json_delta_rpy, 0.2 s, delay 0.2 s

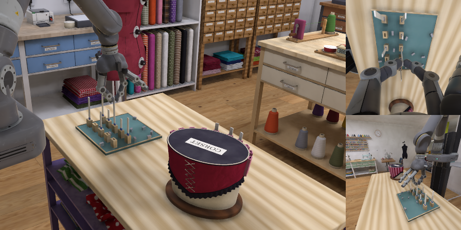R 594 261 943, 7 -1 -100, 99 -11 7, 0, tips 0 -15 176, 30 124 157, 0 9 179, -30 124 157. Base. Camera -201 -898 1520, 63 65 -42, 73 -68 4

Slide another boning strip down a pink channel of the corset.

{"arm": {"position": {"x": -1.0, "y": 0.0, "z": 16.2}, "thumb": {"thumb_x": 0.0, "thumb_y": 15.3, "thumb_z": -8.0}, "index": {"index_x": 0.0, "index_y": -7.0, "index_z": 6.0}, "middle": {"middle_x": 0.0, "middle_y": -22.3, "middle_z": -15.4}, "ring": {"ring_x": 0.0, "ring_y": -4.4, "ring_z": 3.5}}}
